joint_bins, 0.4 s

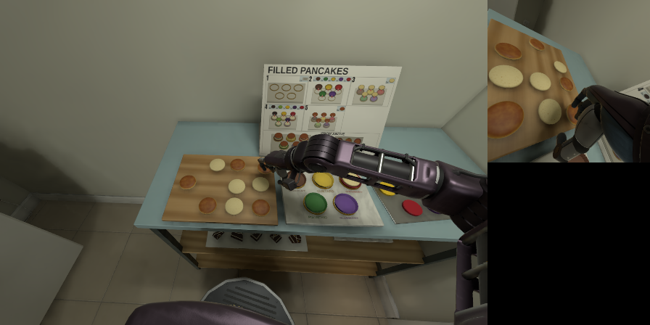R joints 80 35 -92 116 62 -53 30, 445 26 59, 0 0 -100, 54 84 0, 32, tips 13 9 92, 13 70 91, 5 36 62, -9 34 55, -18 33 50. Torso joints 643. Base. Camera 125 20 508, 61 18 -78, 28 -96 0

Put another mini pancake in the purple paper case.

118 114 123 119 117 134 123 101 128 128 128 128 128 128 128 128 128 128 128 128 128 128 128 128 128 128 128
